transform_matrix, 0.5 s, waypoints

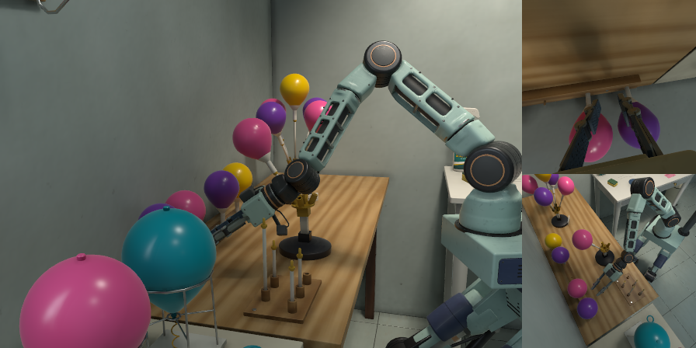R 692 -85 98, 81 -14 -57, 15 99 -3, 40. Base. Camera 591 1079 517, -2 -98 -22, -100 3 -3
matrix: -0.570 0.148 0.808 0.692 0.061 0.989 -0.138 -0.085 -0.819 -0.030 -0.573 0.098; gripper: 0.040
base: 0.000 0.000 0.000

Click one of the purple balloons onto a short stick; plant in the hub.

matrix: -0.458 -0.112 0.882 0.782 -0.051 0.994 0.100 -0.050 -0.887 0.001 -0.461 0.064
